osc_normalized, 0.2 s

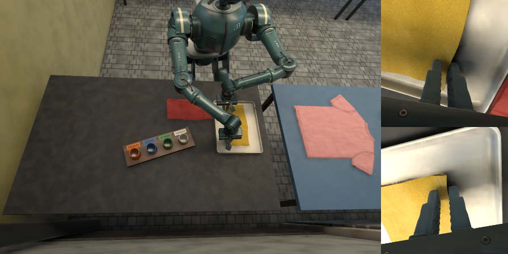R 602 -34 822, 3 16 -99, -17 -97 -16, 13. L 408 3 823, 3 17 -99, -18 -97 -17, 9. Base. Camera 909 -384 1796, -39 15 -91, 19 98 8

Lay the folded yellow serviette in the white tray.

[0.000, 0.000, 0.000, 0.000, 0.000, 0.000, 0.68, 0.000, 0.000, 0.000, 0.000, 0.000, 0.000, 0.68, 0.000, 0.000, 0.000]
